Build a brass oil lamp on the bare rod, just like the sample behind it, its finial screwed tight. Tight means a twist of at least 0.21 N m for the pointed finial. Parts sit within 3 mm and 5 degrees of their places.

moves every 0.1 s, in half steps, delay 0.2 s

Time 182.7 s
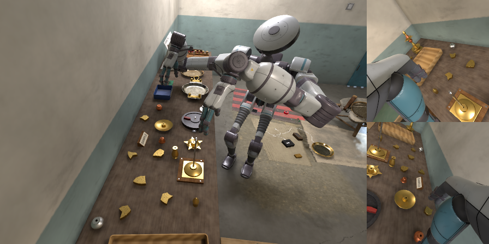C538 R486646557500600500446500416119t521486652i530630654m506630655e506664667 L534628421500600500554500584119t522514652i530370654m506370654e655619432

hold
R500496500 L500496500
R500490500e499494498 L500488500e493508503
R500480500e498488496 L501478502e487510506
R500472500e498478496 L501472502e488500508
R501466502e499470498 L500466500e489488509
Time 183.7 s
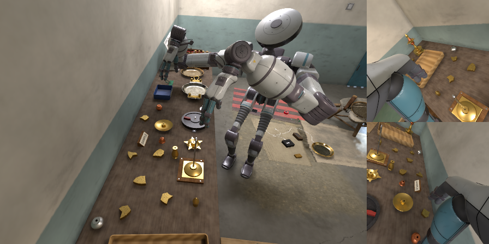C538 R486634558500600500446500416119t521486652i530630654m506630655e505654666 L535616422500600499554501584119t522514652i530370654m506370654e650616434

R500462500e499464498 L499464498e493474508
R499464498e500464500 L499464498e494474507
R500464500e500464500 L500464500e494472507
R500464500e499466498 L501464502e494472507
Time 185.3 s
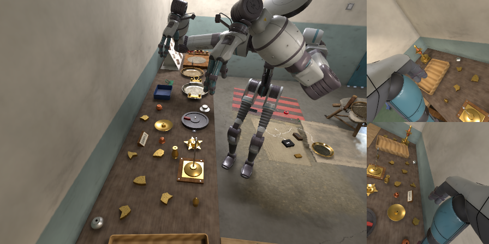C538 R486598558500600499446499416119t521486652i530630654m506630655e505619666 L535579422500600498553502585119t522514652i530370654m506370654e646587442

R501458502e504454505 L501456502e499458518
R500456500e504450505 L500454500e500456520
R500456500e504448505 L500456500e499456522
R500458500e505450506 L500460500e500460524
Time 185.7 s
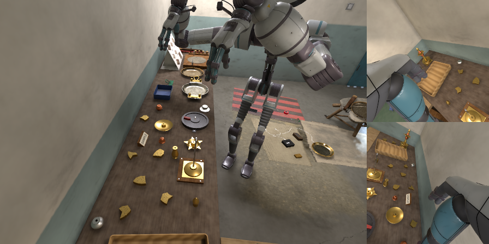C538 R486588558500600499446499416119t521486652i530630654m506630655e505609667 L535569422500600498553502584119t522514652i530370654m506370654e646578446

R500460500e506450508 L500464500e499462527
R500466500e507454510 L500472500e500466529
R499476498500500500500e509458511 L499482498500500500500e503470531
R499490498502500499500e508470507 L498494496502500499500e499484527
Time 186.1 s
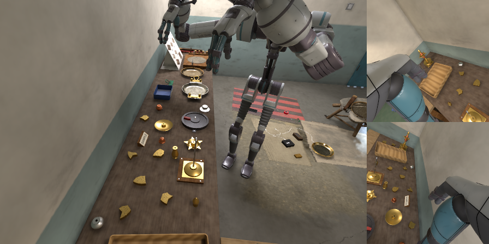C538 R486580558500600499446499416119t521486652i530630654m506630655e507598668 L535561422500600499554501584119t522514652i530370654m506370654e646569452

R499498498 L497504495e492502517
R498508496502500499500 L496518495e492516506
L497504497500500500500e496508500
hold
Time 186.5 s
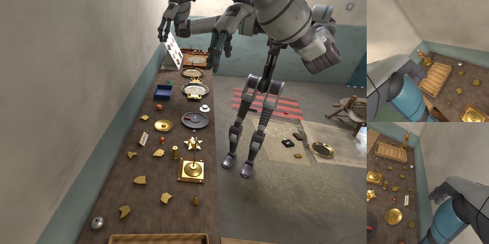C538 R486580558501600501446501416119t521486652i530630654m506630655e508594670 L535563421501600500553499585119t522514652i530370654m506370654e645570456

hold
hold
B501501497
B505505490
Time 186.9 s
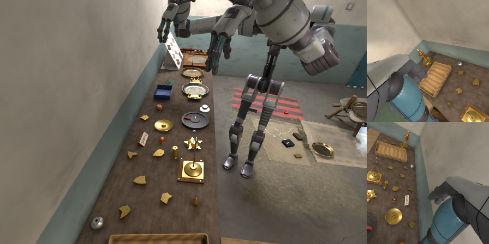C538 R486579557500600501446501416119t521486652i530630654m506630655e508593670 L534562421500600500554500584119t522514652i530370654m506370654e645569456

B511512478
B516518466
B521522456
B526526449
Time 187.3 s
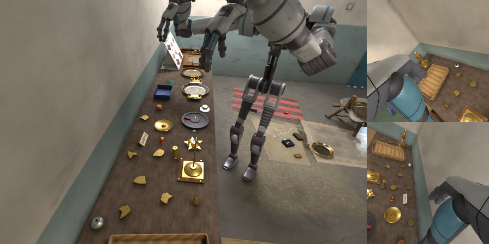C538 R485579563501600500441501419119t521486652i530630654m506630655e514594673 L525562424500600500559500581119t522514652i530370654m506370654e638569451

B530530442
B532532436
B533533433
B533533433
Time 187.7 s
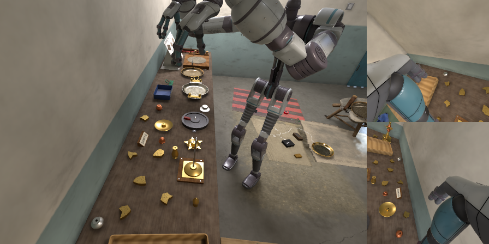C538 R486579575500600500428500431119t521486652i530630654m506630655e533594679 L502562431500600500572500570119t522514652i530370654m506370654e617569440

B533533435
B531531438
B528528443
B524525451
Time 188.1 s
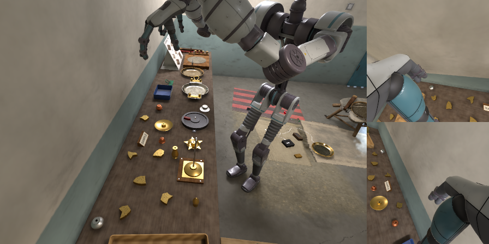C538 R489579590500600500416500446119t521486652i530630654m506630655e556594683 L477562446500600500584500554119t522514652i530370654m506370654e591569432

B520520460
B515515470
B509510481
B503504492
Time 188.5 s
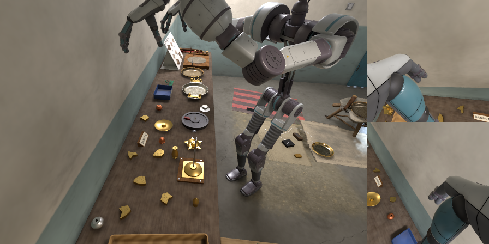C538 R493579598501600500410501457119t521486652i530630654m506630655e571594682 L462562457501600500590500543119t522514652i530370654m506370654e574569429

hold
hold
hold
hold
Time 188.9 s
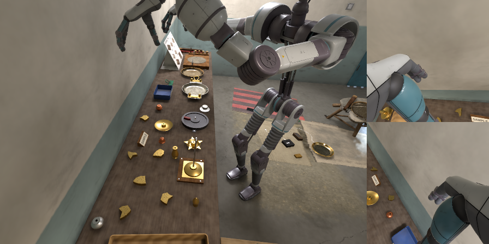C538 R494579600501600500409501458119t521486652i530630654m506630655e572593683 L461561459500600500591500542119t522514652i530370654m506370654e572569429

hold
hold
hold
hold
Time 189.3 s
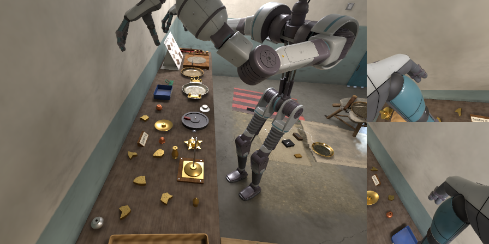C538 R493579600501600500409501458119t521486652i530630654m506630655e572594683 L460562459500600500591500542119t522514652i530370654m506370654e572569429

hold
hold
Ri499500500m500492500
Ri496500500m500468494
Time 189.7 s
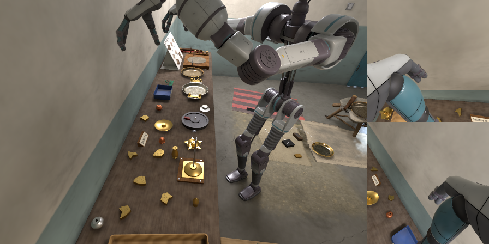C538 R493579600501600500409501458119t521486652i530630654m506630655e572593683 L461562459500600500591500542119t522514652i530370654m506370654e572569429

Ri493500499m501439471
Ri493500499m502438446
Rm502463453
hold
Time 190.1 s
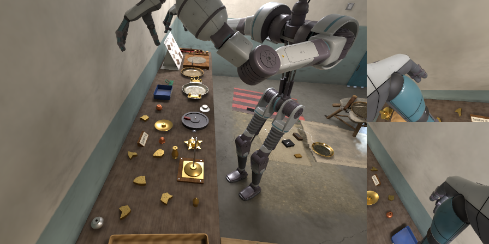C538 R493579600501600500409501458091t521486652i523629653m507567624e572594683 L460562459500600500591500542119t522514652i530370654m506370654e572569429

Rm501497491
Rm501499494
hold
hold
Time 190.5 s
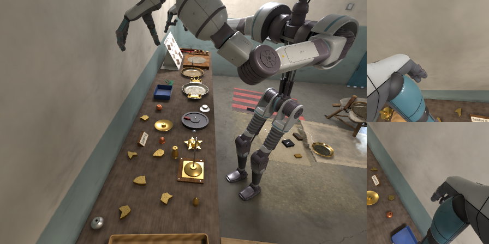C538 R493579600501600500409501458085t521486652i521629653m508554596e572594683 L460562459500600500591500542119t522514652i530370654m506370654e572569429

R498500490t500503501i500490502m500500499 L511512491e512502479
R494500483t500506501i500487502 L521530479e528504452
Rt500509501i500486501 L537554456e549512425
Rt500510500i500489500 L550572442e561536417
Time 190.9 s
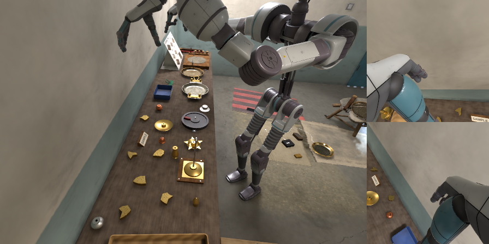C538 R493579599501600500409501458078t522489653i521620654m509554593e572591683 L463565458500600499591500542119t522514652i530370654m506370654e575569424

R500498496t500510500i500490500 L560584435e567560421
Rt500510500i500490500 L563590436e569570429
Rt500510500i500489500 L564588438e574568435
Rt500511500i500489500 L562586438e578564440
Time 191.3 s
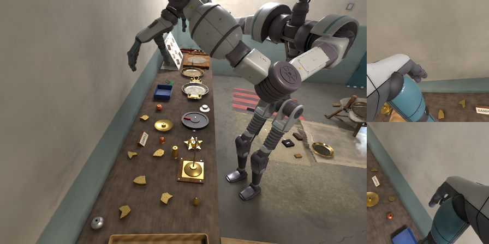C538 R493579597501600500409501458057t522502653i522606655m509554593e572591683 L475582444500600499591500542119t522514652i530370654m506370654e589580407

R501500502t500511500i500489500 L563588440e581560445
Rt500511500i501489500 L564590442e578568455
Rt500511500i501495500 L566586443e581568461
Rt500510500i501495500 L567590445
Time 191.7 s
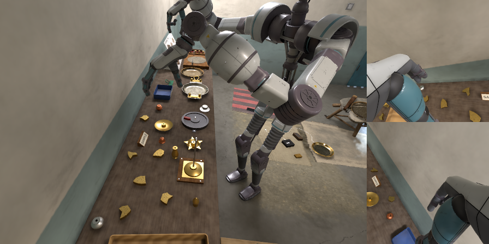C538 R493579598500600500409500458037t522516653i522592655m509554593e572591683 L488601432499600500591501542119t522514652i530370654m506370654e606595395

Rt500510500i500497500 L568590447
Rt500503499i500493499m500500499 L571590448
Rt500499500i499500500m499500500 L574592451
Rt500500501i500501500m499500500 L576592454
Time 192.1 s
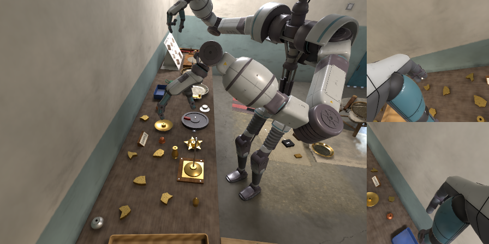C538 R493579598501600500409500458022t521527653i523586654m509554593e572591683 L503621420500600500591500542119t522514652i530370654m506370654e627607387

Rt500503500i500498500m500501500 L578590460e604522472
Rt501514498i502487498m501500497 L578590464e605516476
Rt500502500i500501501m501500500 L580590468e605514480
Ri499505501m500500501 L584592472e605510485
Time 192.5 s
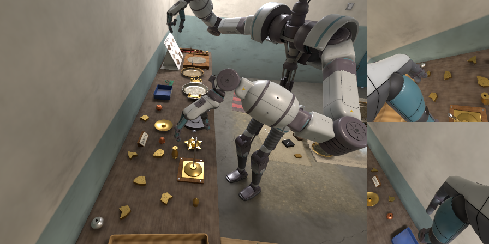C538 R493579598500600500409500458017t522531653i523582654m509555592e572591683 L520640411500600500591500542119t522514652i530370654m506370654e650613381

L587590478e604504487
L586586482e601498489
L587584489e593494492
L582578496e584490496
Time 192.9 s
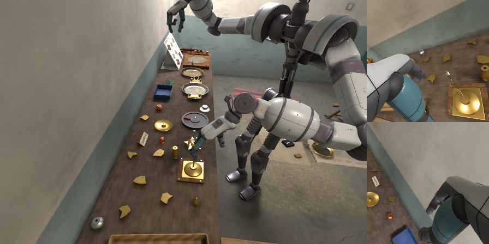C538 R493579598501600500409500458021t521529653i522586655m509555593e572591683 L539660406500600500591500542119t522514652i530370654m506370654e672614378

L564558499e564488499
L546540503e542492500
L523522503e520496500
hold
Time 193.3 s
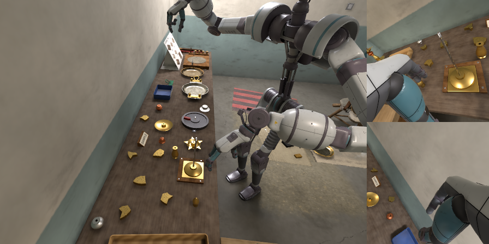C538 R493579598500600500409500458021t521529653i522586655m509555593e572591683 L553673406500600500591500542119t522514652i530370654m506370654e687612378

hold
hold
hold
R500500500
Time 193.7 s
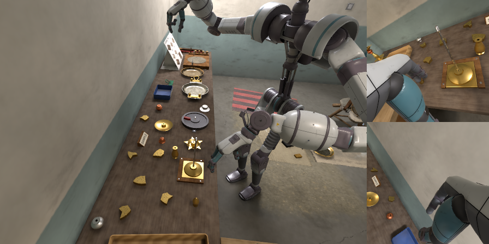C538 R492579598501600500409501458021t521529653i522586655m509555593e572590683 L554674406500600500591500542119t522514652i530370654m506370654e687611378

R498504496499498498500
R496510491498496496500
R494518487496494495500
R492524482495492494500e491516491
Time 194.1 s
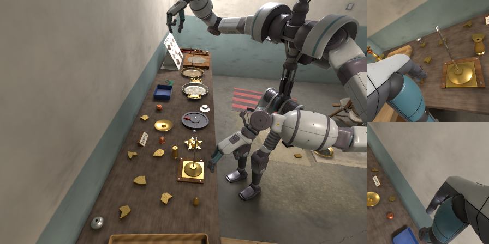C538 R492580597502600500410501457021t521529653i522586655m509555593e572590683 L554674406500600500591500542119t522514652i530370654m506370654e687611378

R490528478495490494500
R487532473492490493500
R488538468491488491500e491520489
R487544462489486490500e486522484
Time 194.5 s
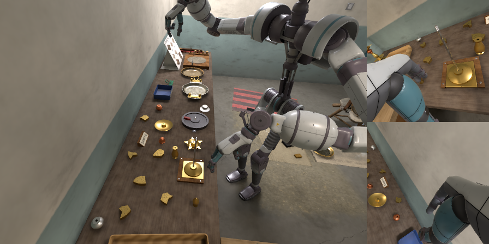C538 R490586592507600496413504451021t521529653i522586655m509555593e570592682 L554674406500600500591500542119t522514652i530370654m506370654e687612378

R485548458488484488500
R485552454485484487500
R485554448485484487500e482522480
R485560443485484487500e483516482
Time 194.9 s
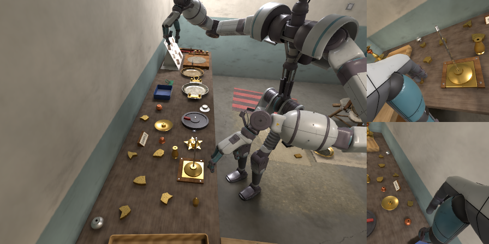C538 R488596583517598488420507441021t521529653i522586655m509555593e566597678 L554674406500600500591500542119t522514652i530370654m506370654e687612378

R486560440483484488500e482518480
R489564437481484487500e480522476
R489566433481486487500e478518475
R489566433482486489500e477516473
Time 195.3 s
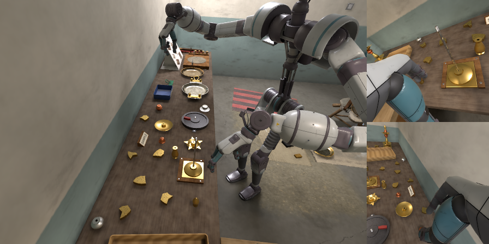C538 R485609569529594480429507430021t521529653i522586655m509555593e562601673 L554674406500600500591499542119t522514652i530370654m506370654e687612378

R488568431482488489500e476518471
R490568430482490489500e474514472
R490572430482490489500e473512470
R490572430483492488500e472510469
